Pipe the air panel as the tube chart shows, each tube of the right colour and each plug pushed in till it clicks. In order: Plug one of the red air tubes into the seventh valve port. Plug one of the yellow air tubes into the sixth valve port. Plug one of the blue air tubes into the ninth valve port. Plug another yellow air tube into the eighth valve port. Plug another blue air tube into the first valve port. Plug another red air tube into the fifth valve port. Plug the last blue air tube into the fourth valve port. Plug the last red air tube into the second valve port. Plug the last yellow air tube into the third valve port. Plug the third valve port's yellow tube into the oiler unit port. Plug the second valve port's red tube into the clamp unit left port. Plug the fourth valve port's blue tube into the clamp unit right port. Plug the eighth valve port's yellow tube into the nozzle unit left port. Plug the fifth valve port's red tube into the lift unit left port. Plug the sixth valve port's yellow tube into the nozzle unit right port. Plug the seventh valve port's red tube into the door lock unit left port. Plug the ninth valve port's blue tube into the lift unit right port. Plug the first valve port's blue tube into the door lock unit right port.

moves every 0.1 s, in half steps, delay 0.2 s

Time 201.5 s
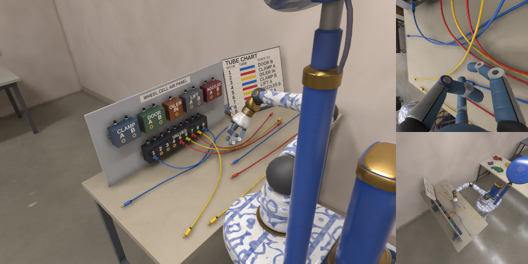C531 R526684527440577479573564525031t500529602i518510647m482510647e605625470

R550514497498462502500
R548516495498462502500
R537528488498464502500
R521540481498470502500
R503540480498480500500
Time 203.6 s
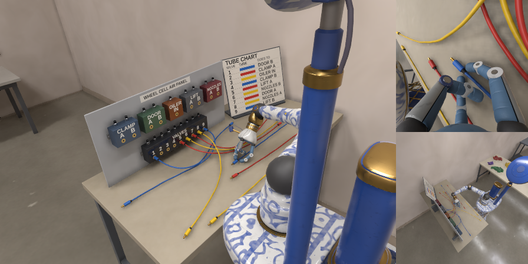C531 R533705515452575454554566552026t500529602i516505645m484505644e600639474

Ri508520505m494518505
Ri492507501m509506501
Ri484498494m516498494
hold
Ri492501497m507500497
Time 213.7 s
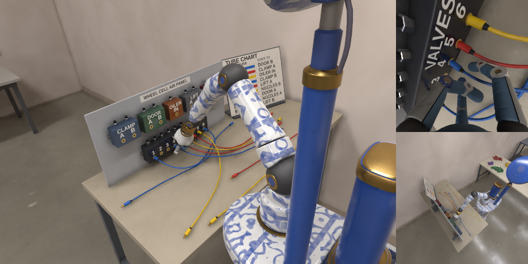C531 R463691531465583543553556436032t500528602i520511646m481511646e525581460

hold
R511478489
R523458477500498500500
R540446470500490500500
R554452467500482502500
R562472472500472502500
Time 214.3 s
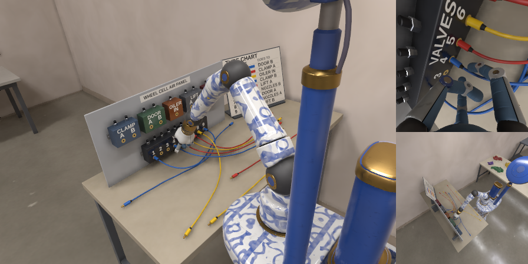C531 R466687528464583543553556436031t500528602i518510646m482511646e528577458

R563492476500466502500
R561502482500462502500
R561502482500462504500
R563500482500462504500
R563500482500462504500
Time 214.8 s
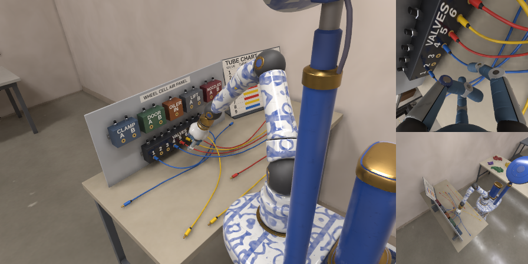C531 R482681520452582532568557454031t500528602i518510646m482511646e564576462

R561500482500462506500
R561502482500462506500
R563504484500462504500
R561506484500462504500
R561506482500462506500
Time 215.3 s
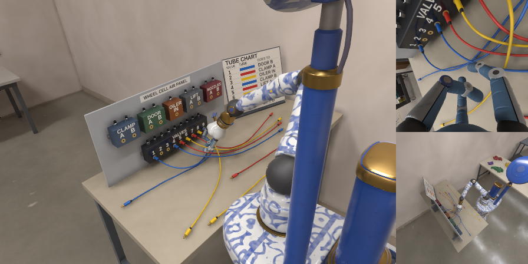C531 R498681514442580515578560480031t500528602i518510646m482511646e598596464

R561508480498464504500
R559510482498464504500
R559512482498462504500
R561512482498462504500
R559512482498462502500
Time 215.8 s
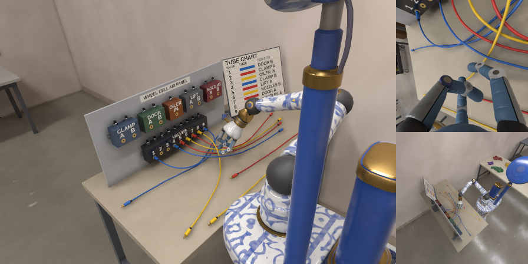C531 R513683509438578497578563504031t500528602i518510646m482511646e612612460

R557514483498462502500
R559516482498462502500
R559514482498462502500
R555516481498464502500
R540530474498466502500
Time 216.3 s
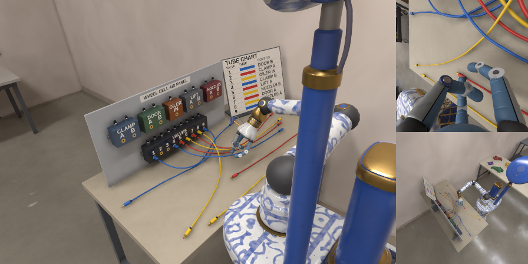C531 R529686504440576475570565529031t500528602i518510646m482511646e618624458

R522542469498470502500
R502540474498482500500
R489532481
R489518489500498500500
hold
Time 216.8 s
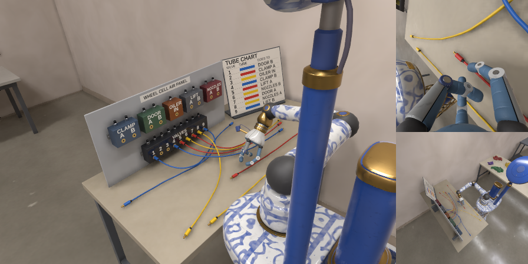C531 R537695496447574459558567546031t500528602i518510646m482511646e618632458

hold
hold
hold
R490514493
R479528485
R477530485498500500500
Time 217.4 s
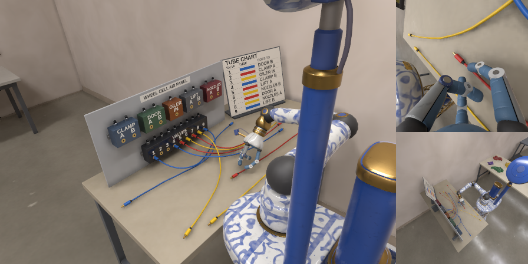C531 R535698495448574458558567546031t500528602i518510646m482511646e618633458

R481526487
R485522489
R487516491
R494510492
Ri502505502m498504502
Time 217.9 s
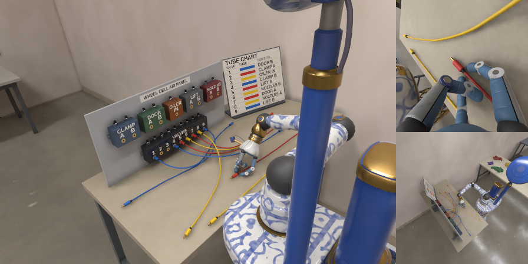C531 R530704491448574458558567546028t500528602i517508645m483508645e617636460

Ri503508503m496508504
Ri504512504m496510504
Ri489501500m510500500
Ri484496494m515495494
hold
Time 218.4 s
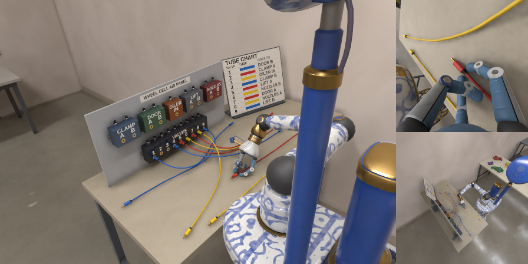C531 R530704491448574458558567546026t500528602i516508646m485508646e617636459

Ri494500497m507499497
Ri492502497m508501497
Ri491501497
Rt500500499m508500497
hold
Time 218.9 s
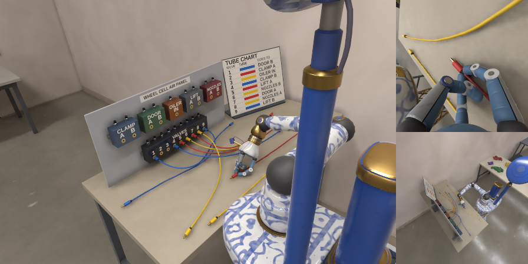C531 R530705491448574458558567546017t500528602i510505644m491505644e617637459

hold
hold
Ri485492490m515492490
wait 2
Rt500500501i486498492m514498492
Ri486500493
hold
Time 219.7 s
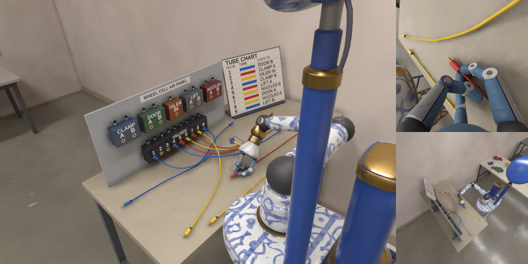C531 R530705491448574458558567546015t500528601i509500643m491500642e617637459

hold
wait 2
R502472504
R500446506500504500500
R482442505500516498500
R462452504500528498500
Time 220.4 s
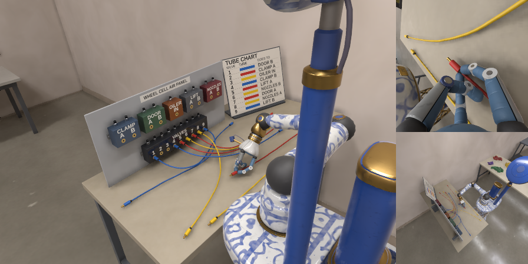C531 R530699491447574459559567545015t500528602i509500643m491500642e618633459

R448460503502536498500
R446466503502538500500
R446468503500538500500
R444470503500538500500
R444474503502538500500
